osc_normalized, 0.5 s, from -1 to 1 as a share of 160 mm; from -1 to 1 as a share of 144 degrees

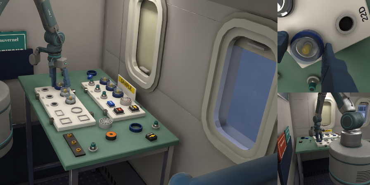R 422 182 39, 0 0 -100, -69 72 0, 63. Base. Camera -18 -1403 755, 47 78 -41, 88 -47 9

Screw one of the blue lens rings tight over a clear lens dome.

[-0.028, -0.193, -0.004, 0.000, 0.001, 0.425, -0.41, 0.000, 0.000, 0.000]
